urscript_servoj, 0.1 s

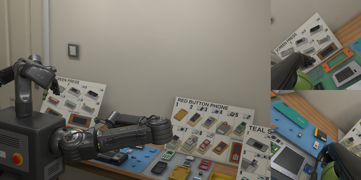R joints 120 63 -119 134 -119 69 -101, 419 -226 52, -1 0 -100, 100 -3 -1, 14, tips 17 26 107, 18 68 108, 6 43 74, -10 41 65, -21 39 59. L joints 109 54 -72 108 81 -96 52, 472 235 247, 0 0 -100, -100 0 0, 96, tips 15 12 123, 21 -106 124, 4 -106 125, -13 -107 122, -28 -104 102. Torso joints 274. Base. Camera -855 -837 726, 89 39 -25, 41 -91 6
servoj([2.0868, 1.1044, -2.0794, 2.3415, -2.0758, 1.2036, -1.7625]) # right
rq_move(216) # right
set_thumb([0.017, 0.026, 0.107]) # right
set_index([0.018, 0.068, 0.108]) # right
set_middle([0.006, 0.043, 0.074]) # right
set_ring([-0.010, 0.041, 0.065]) # right
set_little([-0.021, 0.039, 0.059]) # right
servoj([1.9005, 0.9475, -1.2526, 1.8854, 1.4153, -1.6834, 0.9013]) # left
rq_move(0) # left
set_thumb([0.015, 0.012, 0.123]) # left
set_index([0.021, -0.106, 0.124]) # left
set_middle([0.004, -0.106, 0.125]) # left
set_ring([-0.013, -0.107, 0.122]) # left
set_little([-0.028, -0.104, 0.102]) # left
set_torso([0.274])
set_base([0.000, 0.000, 0.0000])

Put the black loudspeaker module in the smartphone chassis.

servoj([2.0875, 1.1133, -2.0776, 2.3448, -2.0769, 1.1974, -1.7675]) # right
rq_move(218) # right
set_index([0.018, 0.068, 0.107]) # right
set_ring([-0.010, 0.040, 0.066]) # right
set_base([0.000, 0.000, 0.0001])
